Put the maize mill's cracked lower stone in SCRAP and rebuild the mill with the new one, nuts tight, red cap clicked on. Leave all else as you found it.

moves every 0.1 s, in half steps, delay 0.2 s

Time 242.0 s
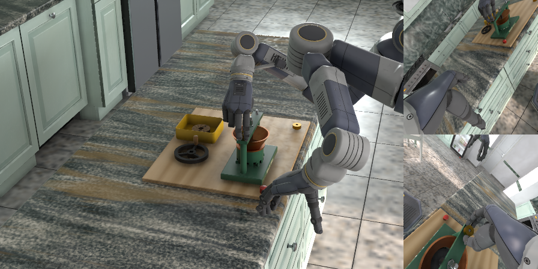C528 R522704638500600500482500402023t515529624i524566625m506567625r490540566l479539559e586693658 L541693523500600500573500432096t515512623i521395624m504394625r487393622l472396602e554621574

R503498499500508500500i500496499r500500497l501500497
R503500499500546500500m500496499r500500497l501500497
R503500497500588500500r500500497
R505498498500606500500t501506499r500500497l500500498
R505498498502608501500t501507499r500501497l500500498
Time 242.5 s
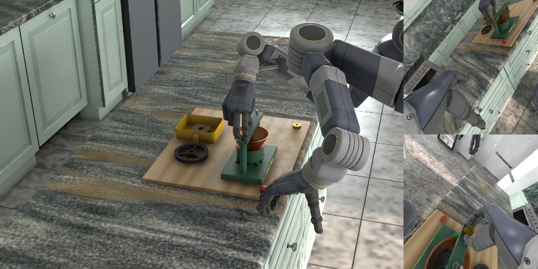C528 R522704637500600500450500414021t514531623i524565625m506567625r490540561l480539555e593698655 L541693524500600500573500432096t515512623i521395624m504394625r487393622l472396602e554621574

R503500499500608500500t502508498i499496499m500494498l500501498
R503500499500608500500r500501498
R503500499501608498500t501508498i499495499m499492498l500501499
R502500501501608498500r499501499l500501499
R502500501500608500500
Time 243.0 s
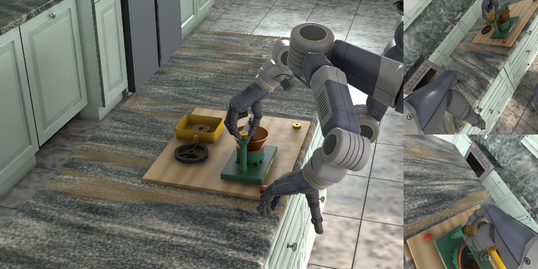C528 R522704637500600499400500499020t515532624i524565625m506568625r491541557l479540552e604705645 L541693523500600500573500432096t515512623i521395624m504394625r487393622l472396602e554621574

R502500501502610501500t501506498i499496499m500494498r500501499e459484479
R504500502503610499500t500502499i500499499m500498499r501500500
R504498502501594498500t500499500i500501500m500501500
R506498502501518498500t500498500i500502500m500502500e489494485
R506498502500438500500t500497500i500503500m500503500
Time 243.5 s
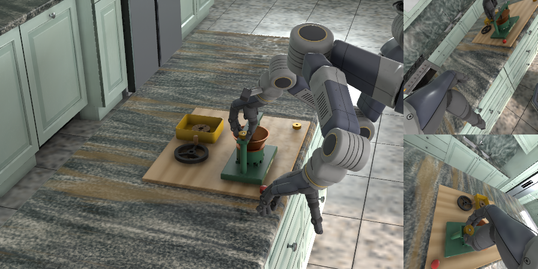C528 R522704636500600500445500584022t515531624i524566625m506568625r491541557l479541551e594701638 L541693523500600500573500432096t515512623i521395624m504394625r487393622l472396602e554621574

R506500502500402500500t500498500
R506498502500394500500m500501500
R503498503500394500500m500499500
R499500502497394501500i499499500
R500500500497394501500i499498500
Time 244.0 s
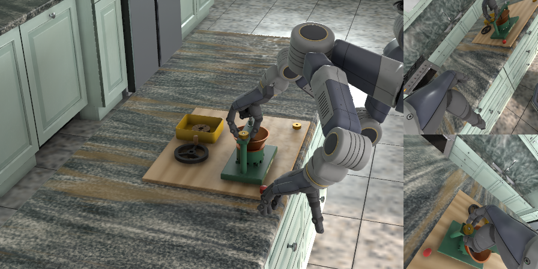C528 R523704637501600500401501517028t515528624i525571625m506571625r491541557l479541551e604705643 L542693524500600500573500432096t515512623i521395624m504394625r487393622l472396602e554621574

R502498501499396502500t500502501i499497501m500496500r499499509l500498508
R501496503499396502500i500496500m500495500
R501496503498402499500i500495500m501500500
R501498503498440499500t500501499i500499499m500498499
R502498501499480502500t500505498i499497499m500497498r500500499l500501499
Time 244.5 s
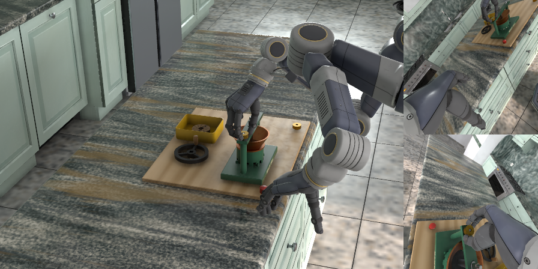C528 R522704637501600500432500427023t515530625i524566625m506568626r490540565l479539559e596700652 L541693524500600500573500432096t515512623i521395624m504394625r487393622l472396602e554621574

Rt501510497i499495499m500494498r500500497l501500497
Rt500509498m500496499l501501497
R503498499500506500500m500495499r500500497
R503498499500532500500t501516495i499491497m499491497r500500497l500500498
R503498497500562500500t502524491i498487496m499488495l500500498
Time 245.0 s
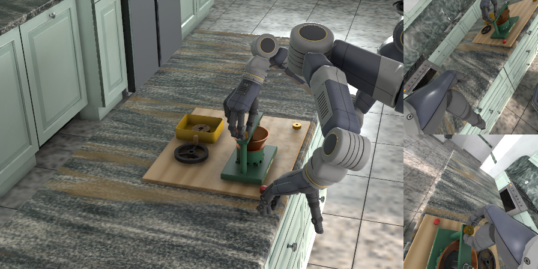C528 R522704638500600500437500422021t515531624i524566625m506567625r490540562l479540556e595700653 L541693523500600500573500432096t515512623i521395624m504394625r487393622l472396602e554621574

R504498500500576500500m499488495r500500497l500500498
R503498499500574500500t504525490i498488496m500486494l501501498
R502498501500556500500t506526490i498487496m500484494r500501497l500501498
R501498503502536501500t507529487i498485495m499482493l500501498
R503498503502526501500t508533485i498484495m498481492
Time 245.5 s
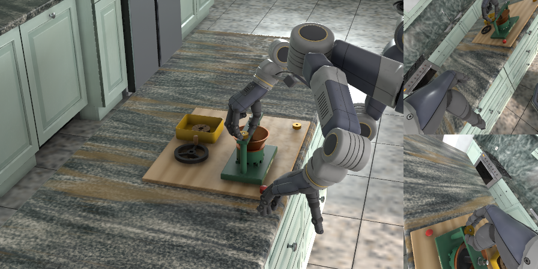C528 R522704637500600499404500472018t512533623i524563625m507567625r490540559l479540553e603705646 L541693523500600500573500432096t515512623i521395624m504394625r487393622l472396602e554621574

R504500502498492499500t509535483i497484494m499480491r500501499l500501499
Rt509534484l500501499
Rr500501499
hold
hold
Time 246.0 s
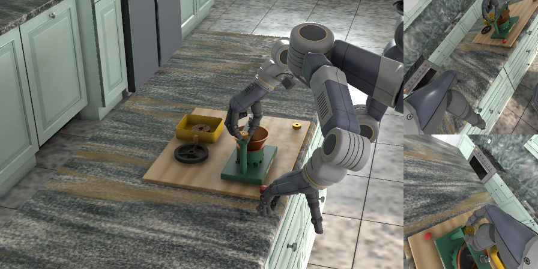C528 R522704637500600499404499474017t514533623i524563625m508567625r490542557l478542551e603705646 L541693524500600500573500432096t515512623i521395624m504394625r487393622l472396602e554621574

Rt505522492i498490496m498487495
Rt501504499i500498499m500498499
Rt500499500i500501500m500501500
Rt500498500i500502500m501502500
R502500501t500497500i500503500m500503500
Rt501492500i500505500m500505500r500499502l500499501
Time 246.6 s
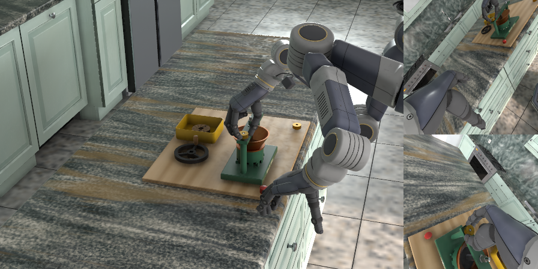C528 R522704637500600499404500473022t513531624i524566625m507570625r490542556l478542551e603705646 L541693523500600500573500432096t515512623i521395624m504394625r487393622l472396602e554621574

Ri500506500r500497503
Ri500503500m499500500r500499506l501498505
R503494499t501495501i500503501m499500500r500500504l500499503
R503486499r500500503l501498504
R505478504i500501500r500500502l500499504
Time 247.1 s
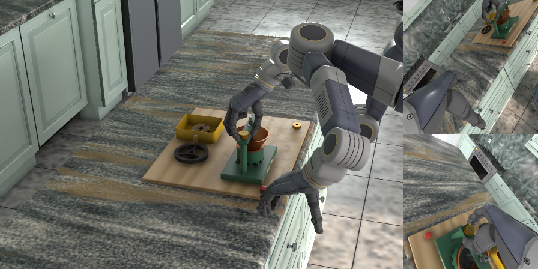C528 R522704637500600499404500474035t514523624i524572625m507573625r490540562l478540555e603705646 L541693524500600500573500432096t515512623i521395624m504394625r487393622l472396602e554621574

R512468518500504500500r500500502
R524464536500508500500r500500502l500500502
R537468556502512501500r500500502l501500501
R548480574502516501500
R555492583500520500500r500500501l500500501
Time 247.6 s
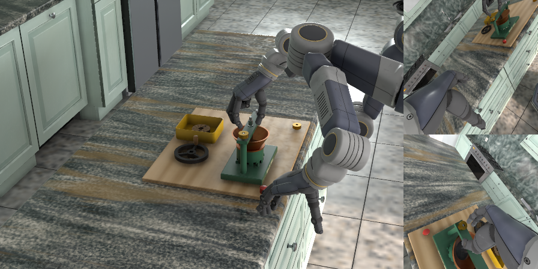C528 R527696645500600499402500479039t515520625i524573625m507574625r491540565l479539559e601703649 L541693523500600500573500432096t515512623i521395624m504394625r487393622l472396602e554621574

R555502587500520500500
R555514587501520498500
R554526585501520498500
R553534582501518498500
R552542580502518501500
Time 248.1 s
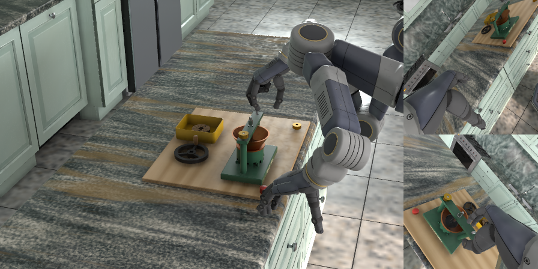C528 R542698669500600499400500498039t515520625i524573625m507574625r491540565l478539560e610706650 L541693524500600500573500432096t515512623i521395624m504394625r487393622l472396602e554621574

R549552576502518501500
R548558574501516498500
R546560573501516498500
R544562572502516501500
R545562570502516501500
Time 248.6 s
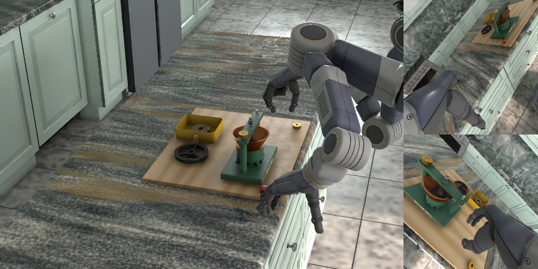C528 R555713690500600499401500515039t515520625i524573625m507574625r491540565l478539560e621709645 L542693524500600500573500432096t515512623i521395624m504394625r487393622l472396602e554621574

R545558568502516501500
R541554562503516499500
R534546553503514499500
R524530536500508500500
R514516519500504500500
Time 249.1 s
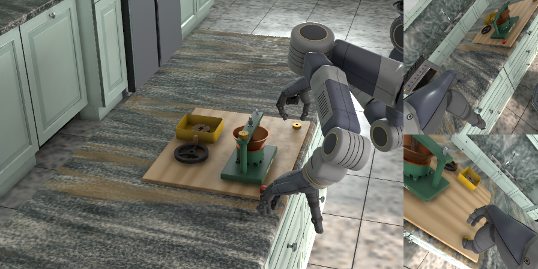C528 R566729709500600500404500529039t515520625i524573625m507574625r491540565l478539560e624710642 L542693524500600500573500432096t515512623i521395624m504394625r487393622l472396602e554621574

hold
R504500500
R503498499
hold
hold
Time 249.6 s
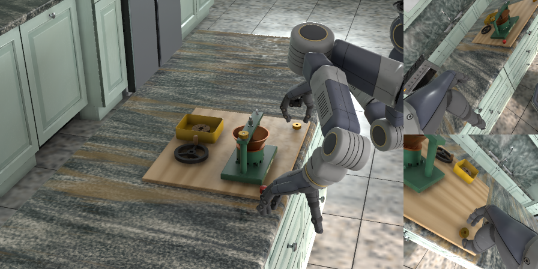C528 R568731711500600500405500531039t515520625i524573625m507574625r491540565l478539560e624710643 L541693524500600500573500432096t515512623i521395624m504394625r487393622l472396602e554621574

hold
hold
hold
R502498496
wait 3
R503506499
R503512497
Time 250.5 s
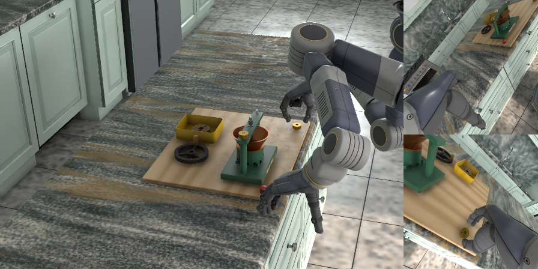C528 R568731711500600500405500531039t515520625i524573625m507574625r491540565l478539560e624710643 L541693524500600500573500432096t515512623i521395624m504394625r487393622l472396602e554621574

R504520495
R504526495t500505500i500496500m500496500
R503520497t500506500i500490500m500489500
R503510499t500506500i500495500m500495500
R503504499t500506500i500495500m500494500
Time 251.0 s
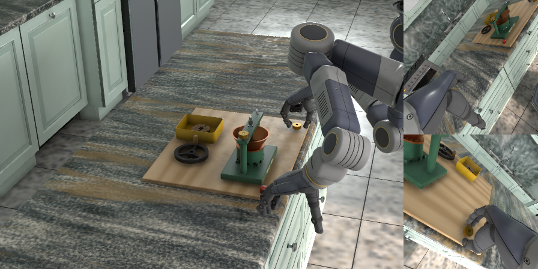C528 R568737711500600500405500531031t515524625i524569625m507569626r491540565l478539560e626710640 L541693524500600500573500432096t515512623i521395624m504394625r487393622l472396602e554621574

Rt500505500i500497500m500501500
Rt500504499i499498500m500497499
Rt501510497i499496499m500494498r500500498l501501498
Rt501516495i499492498m499491497r500500497
Rt501513496i499494498m499493497l501500497
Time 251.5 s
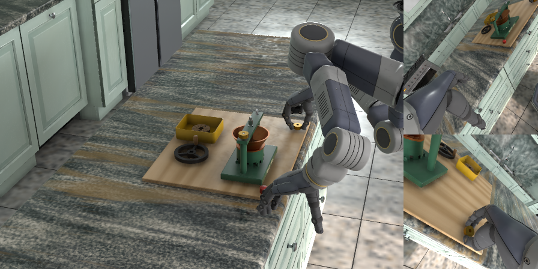C528 R569737711500600500405500531021t515529624i524564625m507565625r491540565l479539559e626710640 L541693524500600500573500432096t515512623i521395624m504394625r487393622l472396602e554621574

Ri499493498m499492497r500500497l500500497
R501494498r500500497
R500488496l500500498
R492474488500494500500t500513497r499500497l501501498
R481460477500486500500
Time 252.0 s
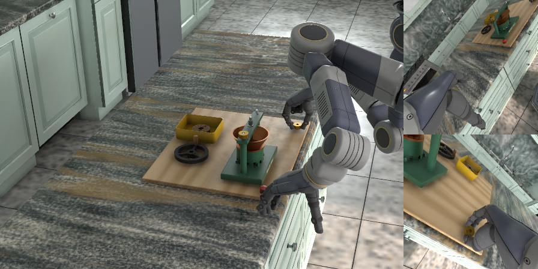C528 R568736710500600500405500531019t515529624i524562625m506564625r491540560l479539555e626710640 L541693524500600500573500432096t515512623i521395624m504394625r487393622l472396602e554621574

R469448464500478500500r500501497l500501498
R459440453500472500500t501514496r500501498l500500498
R453438446500468500500t501516495m500492497l500500498
R452438443499468502500t501517495i499493498m500491497r500501499l500501499
R452436443499466502500t501518495i499492498l500501499
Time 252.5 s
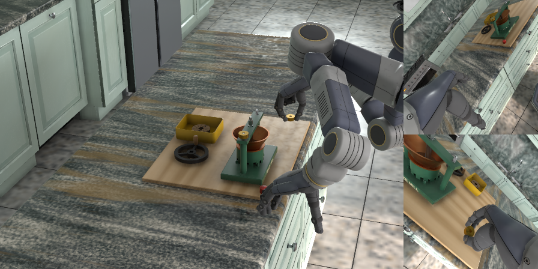C528 R559723700500600501400500509019t515529624i524562625m506564625r490541557l479540552e621709646 L541693524500600500573500432096t515512623i521395624m504394625r487393622l472396602e554621574

R452436443500466500500r500502499l500501499
R451438445500466500500t501516495
R451440445498466499500t500514496i499493498m500491497
R452446443498466499500t500512496i499495498m500493497r499501500
R454454444500468500500t500510497i499496498
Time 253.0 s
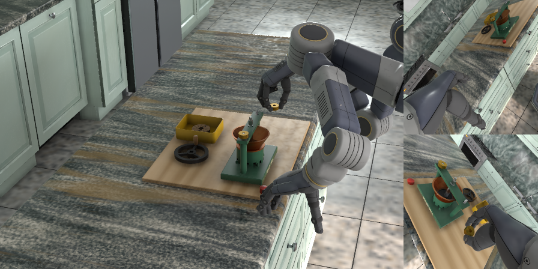C528 R544706685500600500403500477019t515530624i524562625m506564625r490543556l478542551e609705655 L541693524500600500573500432096t515512623i521395624m504394625r487393622l472396602e554621574

R460470451499472502500t500509498m500494498
R468484461499476502500t501511497m500493498
R480496475500484500500t501517495i499493498m500491497
R491502485500492500500t502519494m500490496
R497502492t501513497i499496499m500493497
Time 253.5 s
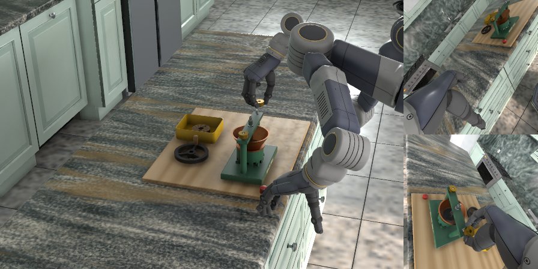C528 R534699673500600501411501453019t514529624i524562625m506564626r490543556l478542551e600701658 L541693524500600500573500432096t515512623i521395624m504394625r487393622l472396602e554621574

Rt501512497
R503498499499500502500t501511497
hold
hold
hold
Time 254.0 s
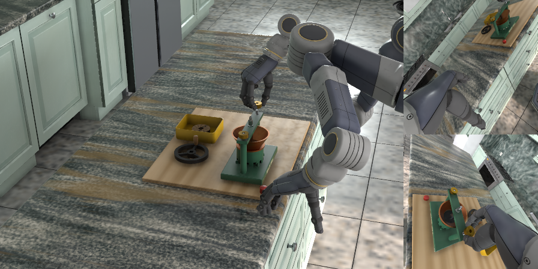C528 R533699672500600500412500452019t515529624i524562625m507564625r490543556l478542551e600701658 L541693524500600500573500432096t515512623i521395624m504394625r487393622l472396602e554621574

hold
R503502499
R503506499501500498500
R503508499
R501510498
R501510498
R503510499
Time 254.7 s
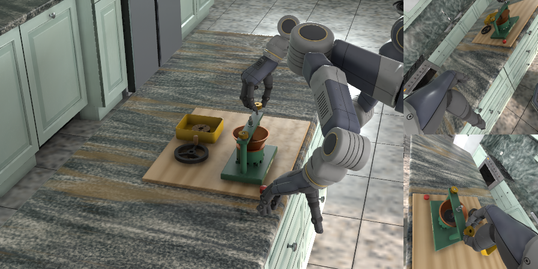C528 R533701672500600500412501452019t515529624i524562625m507564625r490543556l478542551e601701657 L541693524500600500573500432096t515512623i521395624m504394625r487393622l472396602e554621574

R503510499
R503508499
R503506499t501513497i499495499
Rt500512497
Rt501514496m499492497
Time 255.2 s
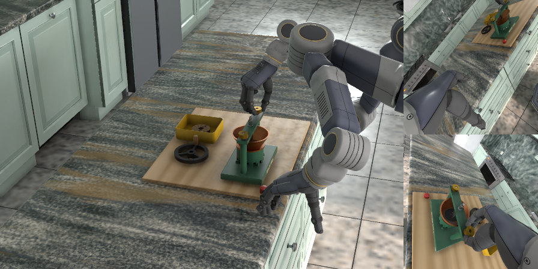C528 R533704672500600500412500452019t515529624i524562625m507564625r490543556l478542551e602702657 L541693524500600500573500432096t515512623i521395624m504394625r487393622l472396602e554621574

Rt501515496i499494498m499491497
hold
R504502502t501514496m500492497
R505500504500504500500t501513496i499495498
R505502504498538499500
R506502502498582499500t500512497
R506502500501604498500t500511497i499495499
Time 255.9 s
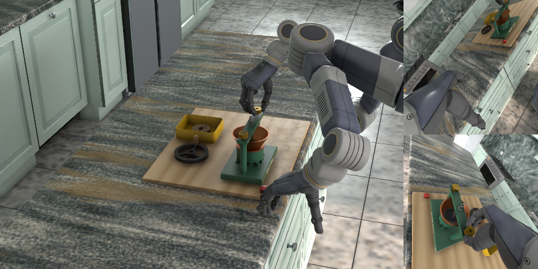C528 R533704672500600500410500457019t515530624i524562625m506565625r490543556l478542551e604703655 L541693523500600500573500432096t515512623i521395624m504394625r487393622l472396602e554621574

R506502500501608498500
R504502500500610500500t501510497m500492497
R504502500500610500500
R504502500501610498500
R504502500501610498500t500508498
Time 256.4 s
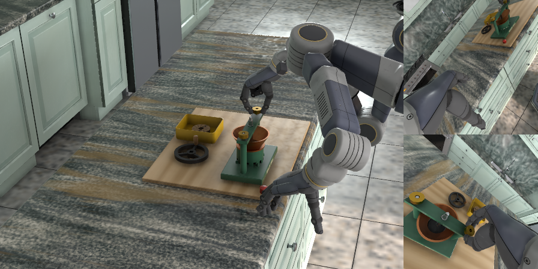C528 R533704672500600499413500550019t515530624i524563625m507566625r490543556l478542551e609707645 L541693523500600500573500432096t515512623i521395624m504394625r487393622l472396602e554621574

R505500498501594498500t500503499i500498499m500497499
R505500498501574498500t499500500i500501500m500501500
R504500500500564500500t500498500i500502500m500502500
R504500500500544500500t500497500i499503500m500503500e467486458
R505500498501480498500t500496500i499503500m500503500
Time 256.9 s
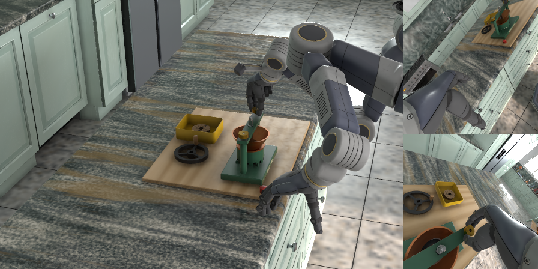C528 R533704672500600499482500598022t515529624i524565625m507567625r490543556l478542551e597702642 L541693524500600500573500432096t515512623i521395624m504394625r487393622l472396602e554621574

R505500498501420498500m500502500
R506498500500396500500i500501500
R504498502499392502500
R504498502499392502500
R502498501499390502500
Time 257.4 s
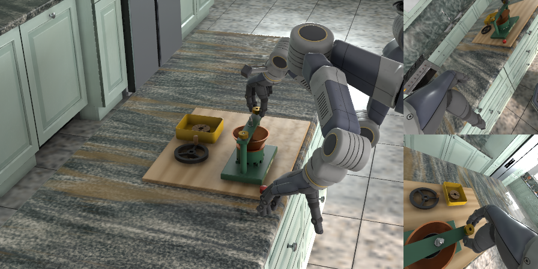C528 R534704672501600499438501579030t515525624i523569626m507570625r490543556l478542551e606706641 L542693523500600500573500432096t515512623i521395624m504394625r487393622l472396602e554621574

R500498500499390502500i500498499
R502498501499392502500i500500499r500499501l500500501
R501498503499392502500i500501500r500498503l500498504
R501498503499396502500t500504500i500497500m499495500r500497510l501497509
R502498501499412502500
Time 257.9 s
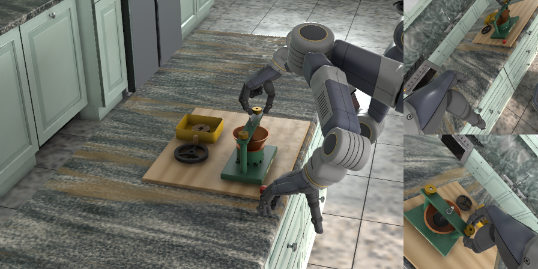C528 R534704673501600500401501487030t515525624i524569625m507570625r490543557l478542551e603704649 L541693523500600500573500432096t515512623i521395624m504394625r487393622l472396602e554621574

R502498501500430500500i500496500m500495500
R502496501500438500500t500503500i500499500m500501500e481474551
R505498498500488500500t500501500m500498499e513496531
R507500499500560500500t501506498i500497499m500496498r500501498l500501498
R506500496500600500500t501510497i499494498m500493497r500500497l501500497
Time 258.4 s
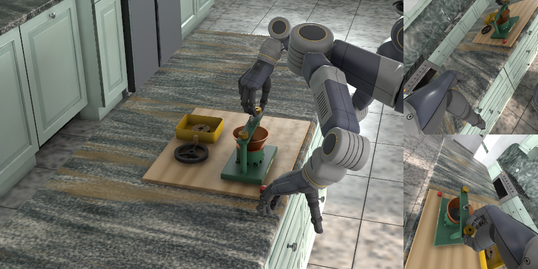C528 R533704673501600500433500426023t515529624i524567625m506567626r490540566l479539560e598699660 L541693524500600500573500432096t515512623i521395624m504394625r487393622l472396602e554621574

R503498497500608500500i499495499m500494498l501500497
R503498497500610500500i499495499m500493498r500500497l501501497
R503498497502610501500t502508498r500500497l501501497
R502498496502610501500
R502498496500610500500i499494499r500501497l500500498
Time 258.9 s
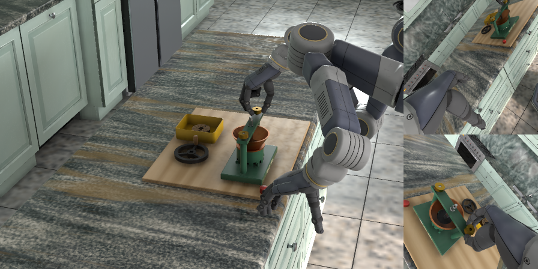C528 R534704673501600499400501509021t514531623i524567625m507566625r490540562l479540556e609707647 L541693523500600500573500432096t515512623i521395624m504394625r487393622l472396602e554621574

R501498498501610498500
R501498498503608499500t502507498i499495499r500500498l500500498
R501496498502594501500t500503499i500498499m500498499r500499500l501500500
R503496499502572501500t499500500i500501500m500501500r500499502l501500501
R503496499500560500500t499499500i500502500m500502500
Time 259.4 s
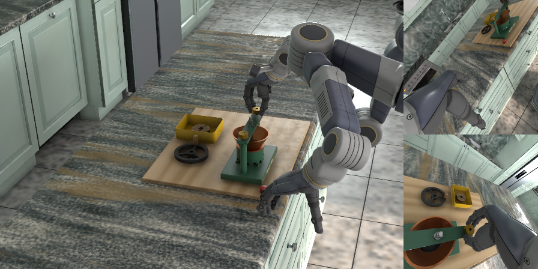C528 R533704672500600499456501590021t515530623i524566625m507565625r490541559l479540553e602704642 L541693524500600500573500432096t515512623i521395624m504394625r487393622l472396602e554621574

R501496498500550500500t500498500i500503500m500503500r500500501l500500501e460482466
R501500498500492500500
R503502499501426498500i500501500m500502500
R506500502500398500500
R506498502499392502500t500499500r500500501l500500501
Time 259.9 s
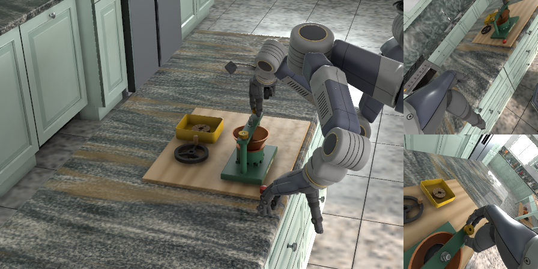C528 R533704672500600499479501598027t514528624i524569625m507569625r490540560l479540554e600704639 L541693523500600500573500432096t515512623i521395624m504394625r487393622l472396602e554621574

R504498502499392502500t501498500r500500502l500500502
R502498501500392500500
R502498501500392500500t501498501r500500502l500500502
R502498501499390502500t500498501r500500502
R502498501499390502500r500500502l500500502
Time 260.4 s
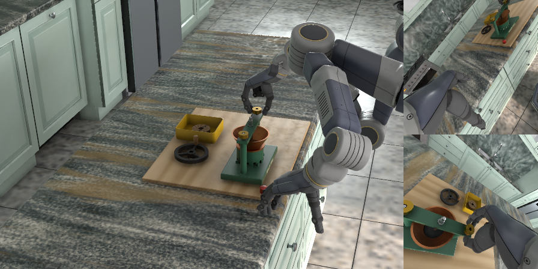C528 R534704672501600500405501532029t515526624i524569625m507570625r490540562l478540556e607706644 L542693524500600500573500432096t515512623i521395624m504394625r487393622l472396602e554621574

R503498503499394502500t500503500i500497500m500497500r500500503l501499503e450474542
R503498503499410502500t500505500i500496500m500495500
R500498500500426500500t500505500i500495500
R501498498500434500500t500501500i499499500m500499500e481474551
R505498498500476500500t500504499i499498499m500498499r500500498l500501498e513492542
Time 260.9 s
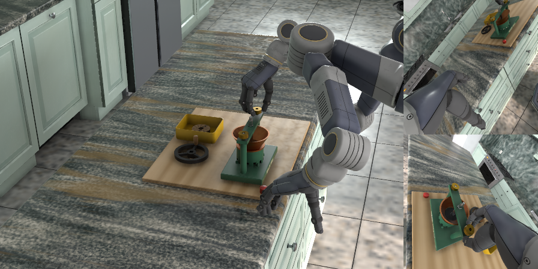C528 R533704673500600500419500442025t515528624i524568626m507567626r490540566l479539560e596700655 L541693524500600500573500432096t515512623i521395624m504394625r487393622l472396602e554621574

R506500500500548500500t500509497i499497499m499497498r500500497l500500497
R505500498500594500500r500500497l501500497
R503498497500608500500t501507498i500496499m499495498r500500497l501500497
R503498497500610500500t501507498i499495499m500494498r500500497
R502498496502608501500t502508498i499494499m500493498r500500497l500500498
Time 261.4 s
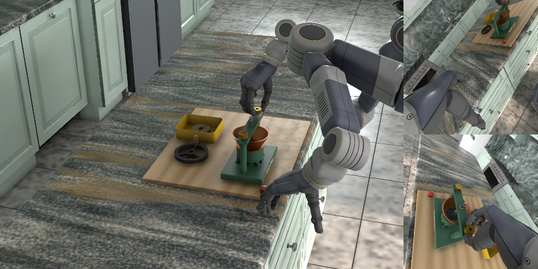C528 R534704673501600500406501465021t515531623i523567625m506568625r490540563l479539557e605704653 L542693524500600500573500432096t515512623i521395624m504394625r487393622l472396602e554621574

R501498498502608501500r500500497l500500498
R503498499500608500500t501508498l500501498
R503498499500608500500r500501497l500501498
R501498498501608498500l500501498
R501498498501598498500t500504499i500497499m500497499r500500499l500500499
